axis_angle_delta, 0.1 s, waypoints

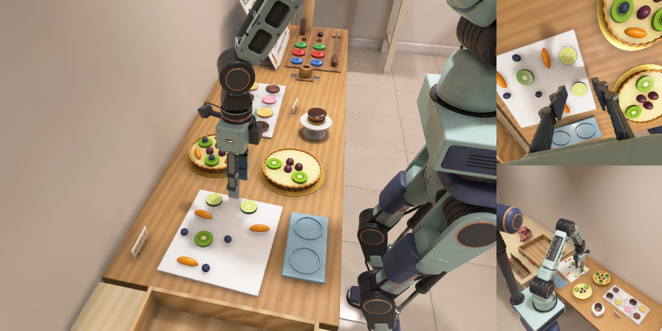R 495 166 86, -1 -1 -100, -8 -100 1, 54. Base. Camera 336 775 678, 16 -74 -65, -97 -22 1

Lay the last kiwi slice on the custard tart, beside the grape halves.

position: 2.4 6.1 -0.4; rotation: 0.82 -0.43 0.39 0.6
base: 0.0 0.0 0.0
